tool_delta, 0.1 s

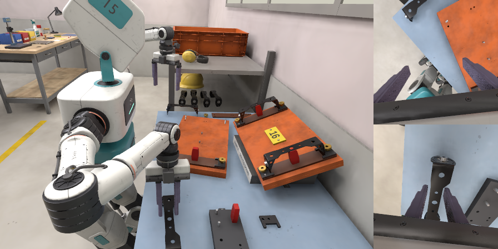R -35 579 499, 3 98 -21, 99 0 14, 39. L -93 388 1152, 0 100 0, 88 0 -47, 128. Base. Camera 1497, 2 47 88, 100 -4 0

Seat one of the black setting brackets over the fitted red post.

R500500500501501500461 L500500500 B500500500
